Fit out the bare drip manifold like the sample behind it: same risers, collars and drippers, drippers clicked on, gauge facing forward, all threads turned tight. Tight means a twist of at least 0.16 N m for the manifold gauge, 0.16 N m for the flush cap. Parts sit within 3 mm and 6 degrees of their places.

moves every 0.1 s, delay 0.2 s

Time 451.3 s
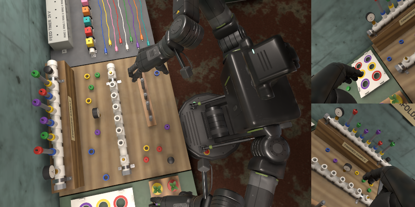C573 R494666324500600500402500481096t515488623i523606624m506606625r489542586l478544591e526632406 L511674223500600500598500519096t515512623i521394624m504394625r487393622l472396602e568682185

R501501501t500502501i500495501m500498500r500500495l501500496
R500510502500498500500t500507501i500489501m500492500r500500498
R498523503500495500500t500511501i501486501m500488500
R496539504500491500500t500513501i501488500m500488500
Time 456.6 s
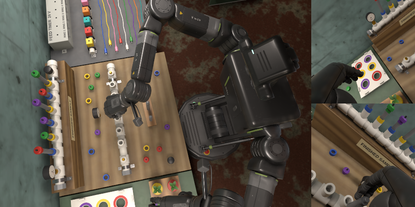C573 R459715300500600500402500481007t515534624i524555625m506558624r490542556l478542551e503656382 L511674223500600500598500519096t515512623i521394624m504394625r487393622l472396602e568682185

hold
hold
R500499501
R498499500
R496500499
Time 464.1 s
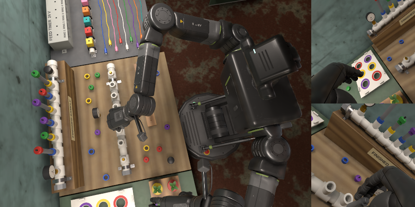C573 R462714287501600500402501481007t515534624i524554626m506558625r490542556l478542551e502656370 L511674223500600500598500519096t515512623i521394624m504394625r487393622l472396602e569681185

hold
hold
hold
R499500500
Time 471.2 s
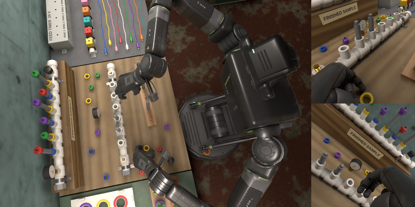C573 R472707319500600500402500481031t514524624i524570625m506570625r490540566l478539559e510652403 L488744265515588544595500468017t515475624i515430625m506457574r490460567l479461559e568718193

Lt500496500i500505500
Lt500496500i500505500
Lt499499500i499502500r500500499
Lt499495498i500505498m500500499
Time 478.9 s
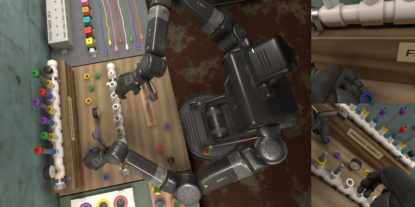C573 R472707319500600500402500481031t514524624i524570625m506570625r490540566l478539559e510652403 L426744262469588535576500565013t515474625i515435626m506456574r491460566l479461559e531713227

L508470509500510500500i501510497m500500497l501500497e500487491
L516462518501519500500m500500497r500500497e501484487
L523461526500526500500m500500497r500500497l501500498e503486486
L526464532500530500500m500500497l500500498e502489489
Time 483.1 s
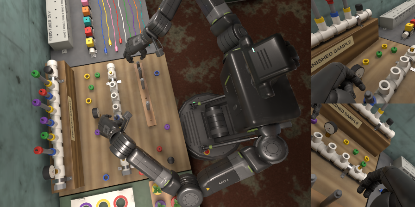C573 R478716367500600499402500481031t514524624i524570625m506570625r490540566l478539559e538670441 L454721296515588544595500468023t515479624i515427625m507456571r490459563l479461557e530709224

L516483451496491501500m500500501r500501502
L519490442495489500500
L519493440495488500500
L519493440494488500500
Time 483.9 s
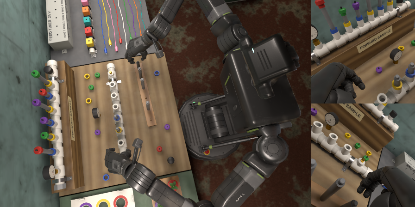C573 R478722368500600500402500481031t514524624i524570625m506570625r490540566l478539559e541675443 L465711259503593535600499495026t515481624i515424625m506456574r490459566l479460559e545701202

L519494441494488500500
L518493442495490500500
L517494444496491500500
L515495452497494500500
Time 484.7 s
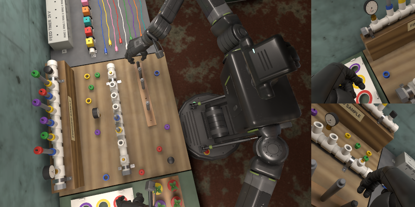C573 R478722368500600500402500481031t514524624i524570625m506570625r490540566l478539559e540674443 L476707219495597524598500519026t515481624i515424625m506456574r490459566l479460559e567696187

hold
hold
R501513500t501505500i500496500m500495500
R501526500
R501528500i500496500m500495500e497504500
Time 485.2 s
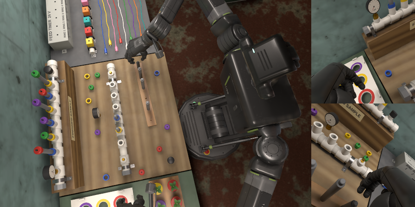C573 R478722368500600500402500481030t514524624i524570625m506570625r490540566l478539559e540674443 L476707218496597524598500519026t515481624i515424625m506456574r490459566l479460559e568696186

R501516500t500504500i500496500m500495500
R501506500t500504500i500496500m500495500
Ri500496500m500495500 L501499500
Rt500504500i500496500m500495500
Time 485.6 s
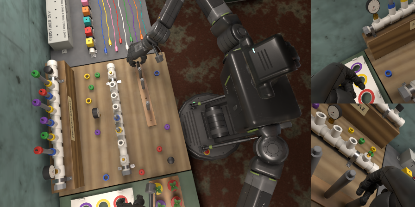C573 R478731368500600500402500481018t515530624i524564625m506563625r490540566l478539559e540676443 L476707218496597524598500519026t515481624i515424625m506456574r490459566l479460559e568696186

Rt500504500i500496500m500495500
Rt500504500i500496500m500497500
Rt500499500i500496500m500500499
Rt500502499i499500500m500498499
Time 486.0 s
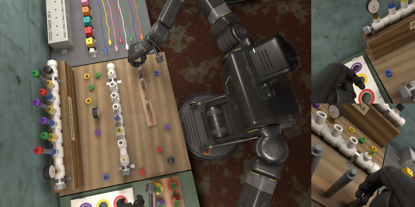C573 R478732368500600500402500481010t515533625i524559625m506558626r490540566l478539559e540676443 L476707218496597524598500519026t515481624i515424625m506456574r490459566l479460559e568696186

R501493500t500507498i499499499m500496498r500500499
R501482500t501511497i499498499m500495498r500500497l501501497
R499469497i499497499
R495461491i499496499r500500497
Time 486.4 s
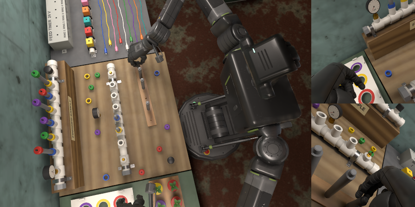C573 R478730368500600500402500481009t515534624i524559625m506558625r490540566l478539559e540676443 L476707218496597524598500519026t515481624i515424625m506456574r490459566l479460559e568696186

R489460479t500508498r500500497l501501498
R481466467m499495498l501501498e468470472
R476474458r500500497l500500498
R473481453t500509497l500500498
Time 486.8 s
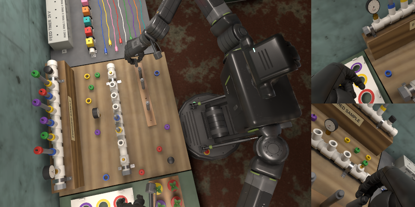C573 R475717363500600500402500481009t516534624i523559625m507558625r490540562l479540556e537672440 L476707218495597524598500519026t515481624i515424625m506456574r490459566l479460559e568696186

R473486452i500495498r500501497l500500498
R472489451l500501498
R473494453t500510497i499495498m500495498r500501498l500501498
R474500455t500511497m500494498r500501498e472491454
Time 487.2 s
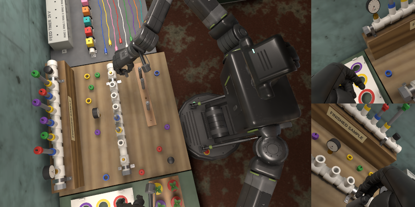C573 R464710345500600500402500481008t516535624i524559625m506557625r490541559l478541553e522661426 L476707218496597524598500519026t515481624i515424625m506456574r490459566l479460559e568696186

R480508465l500501499 Le501497499
R487515478r500501499
R495515490r500501499
hold
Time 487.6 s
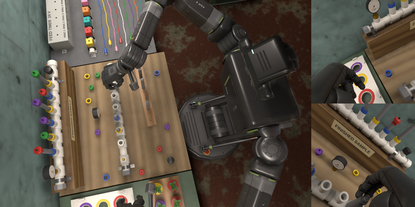C573 R454712329500600500402500481008t516535624i524559625m506557626r490542556l478542551e510658407 L476707217496597524598500519026t515481624i515424625m506456574r490459566l479460559e569695186

R501503501
hold
hold
hold
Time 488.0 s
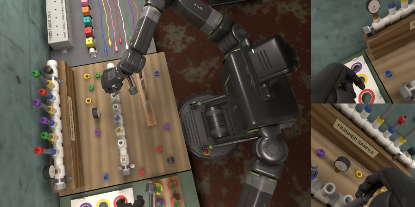C573 R454715328500600500402500481008t516535624i524559625m506557626r490543556l478542551e509659406 L476707218496597524598500519026t515481624i515424625m506456574r490459566l479460559e569695186

R500499501
R498499501
R496499500
R495499499t499511496i499494498
R495499498
R495500498
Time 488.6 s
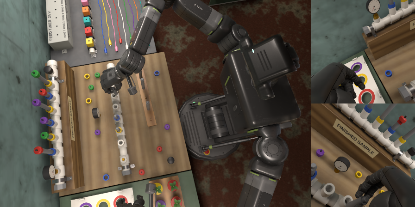C573 R453715328500600500402500481008t516535624i524559625m506557626r490543556l478542551e509659406 L476707217496597524598500519026t515481624i515424625m506456574r490459566l479460559e569695186

R495500498
R496501499
R498503500
R500505501
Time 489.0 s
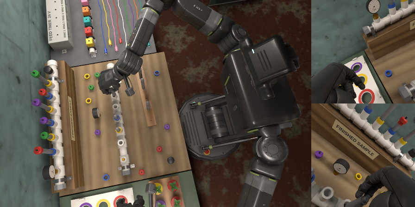C573 R451715327500600500402500481008t515535624i524558625m506557626r490543556l478542551e508660404 L476707217496597524598500519026t515481624i515424625m506456574r490459566l479460559e569695186

R501506501
R501505501
R501505501
R501505501
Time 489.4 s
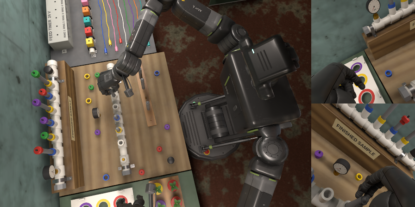C573 R450717327500600500402500481008t515535624i524558625m506557626r490543556l478542551e507661404 L476707217496597524598500519026t515481624i515424625m506456574r490459566l479460559e569695186

R502506501
R501506501
R501506501
R501505500
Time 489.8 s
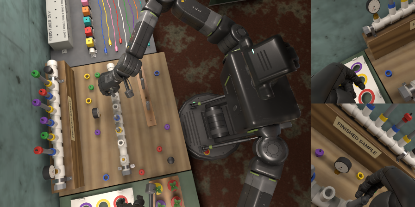C573 R450719327500600500402500481008t515535624i524558625m506557626r490543556l478542551e507662404 L476707217496597524598500519026t515481624i515424625m506456574r490459566l479460559e569695186

R502504500
hold
R501500501
hold
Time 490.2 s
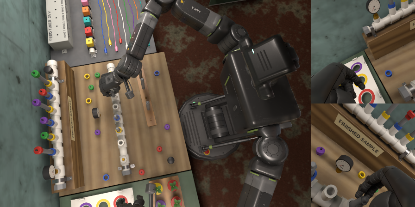C573 R450722326500600500402500481008t515535624i524558625m506557626r490543556l478542551e507663404 L476707217496597524598500519026t515481624i515424625m506456574r490459566l479460559e569695186

hold
Rt499507498i499496499m500496498
R501500501t500502500i500499500m500499500
Rt500499500i500501500m500501500
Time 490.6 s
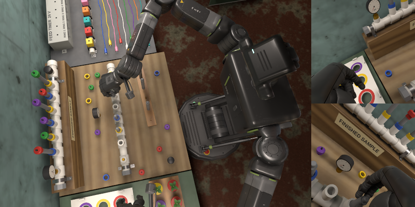C573 R450722326500600500402500481008t515535624i524558625m506557626r490543556l478542551e507663404 L476707217496597524598500519026t515481624i515424625m506456574r490459566l479460559e569695186

Rt500499500i500502500m500501500
Rt500499500i500502500m500502500
Rt500498500i500503500m500503500
Rt500494500i500506500m500509500r500499502l500499501
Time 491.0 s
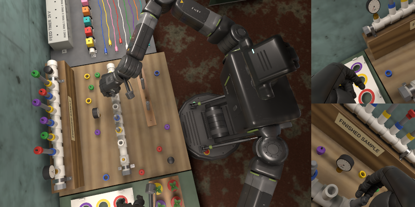C573 R450722326500600500402500481011t515533624i524560625m506558626r490543556l478542551e507663404 L476707217496597524598500519026t515481624i515424625m506456574r490459566l479460559e569695186

R500493501t500494500i500506500r500499504l501498503
R500482501l501498506
R503470502500500500500t500498500i500502500r500499506l500499503e505486500
R509462504i500501500l500500502e508480502
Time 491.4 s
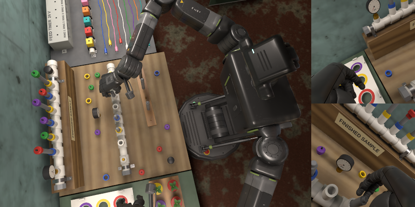C573 R450722326500600500402500481022t515528624i524565625m506566626r490542558l478541552e507663404 L476707217496597524598500519026t515481624i515424625m506456574r490459566l479460559e569695186

R520464509t500497500i500503500m500502499r500499505l500500502
R534473515r500500502
R545484520r500500502
R550493523l500500501
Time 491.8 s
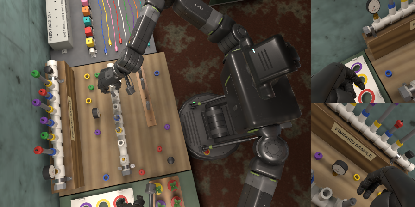C573 R453710328500600500402500481027t515526624i524568625m506568626r490540564l478540556e510657406 L476707217496597524598500519026t515481624i515424625m506456574r490459566l479460559e569695186

R552499523e521499529
R551503523e522500529
R543507519l501500501
R531511514l501499501
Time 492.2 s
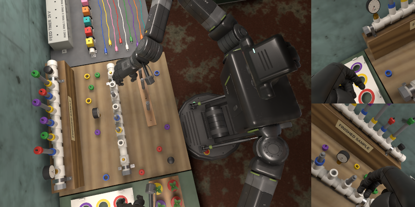C573 R471706335499600500402499481031t515524624i524570625m506569625r490540566l478540558e517656417 L476707218496597524598500519026t515481624i515424625m506456574r490459566l479460559e569695186

R517512507
R508508503
hold
hold
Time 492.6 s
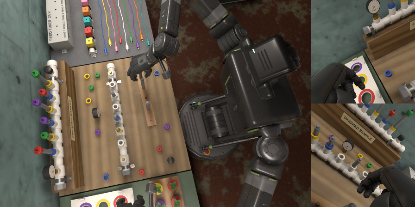C573 R484710341500600500402500481031t515524624i524570625m506569625r490540566l479539559e522657424 L476707218495597524598500519026t515481624i515424625m506456574r490459566l479460559e569695186

hold
R501514500t500505500i500495500m500496500
R501527500
R501529500t500505500i500495500m500496500
R500516501t500505500i500495500m500496500
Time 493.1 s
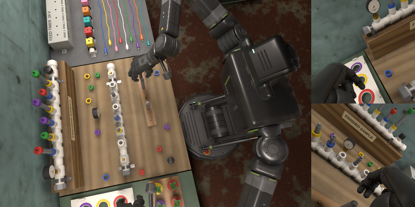C573 R484714341500600500402500481026t515526624i524567625m506568625r490540566l479539559e521660424 L476707218495597524598500519026t515481624i515424625m506456574r490459566l479460559e569695186

R501506501t500504500i500495500m500496500 L501498501
Rt500504500i500495500m500496500
Rt500504500i500495500m501496500
Rt500504500i500495500m501496500
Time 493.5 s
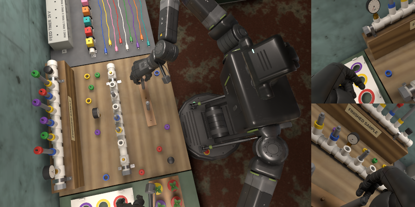C573 R484720341500600500402500481016t515531624i524562625m506563625r490540566l479539559e520662424 L476707218496597524598500519026t515481624i515424625m506456574r490459566l479460559e569695186

Rm500496500
Rt500502499i499498499m499500500
Rt501507498i499497499m500499499r500500499
R501493501t501511496i499496498m500497498r500500497l500500498
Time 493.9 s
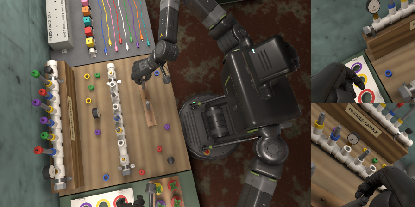C573 R484720341500600500402500481010t515533625i524558626m507559625r490540566l479539559e520662424 L476707218496597524598500519026t515481624i515424625m506456574r490459566l479460559e569695186

R501482501t502513496i499494498m500495498e504491500
R498470498r500500497l501500497e504485497
R493462493t502510497i498493498r500500497e501482492
R484462484l501501497e494481483
